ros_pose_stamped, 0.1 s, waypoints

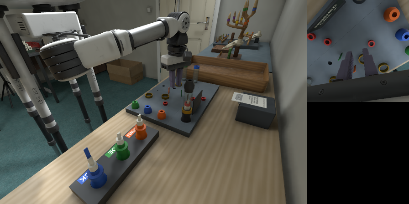R 699 177 123, 1 -1 -100, -44 -90 0, 21. Camera 947 -325 387, -50 68 -54, 82 57 -4
pose: {position: {x: 0.6986, y: 0.1769, z: 0.1228}, orientation: {x: 0.974, y: -0.225, z: 0.005, w: 0.003}}
gripper: {position: 0.0211}

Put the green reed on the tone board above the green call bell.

pose: {position: {x: 0.6970, y: 0.2370, z: 0.1009}, orientation: {x: 0.999, y: -0.039, z: 0.003, w: 0.002}}
